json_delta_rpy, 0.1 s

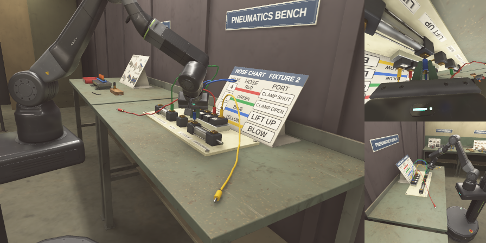R 566 -270 93, 50 44 -75, -66 75 0, 13. Base. Camera -108 -986 356, 62 73 -29, 77 -64 3

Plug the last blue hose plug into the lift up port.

{"arm": {"position": {"x": 0.4, "y": 0.6, "z": -2.6}, "grip": 0.00}}
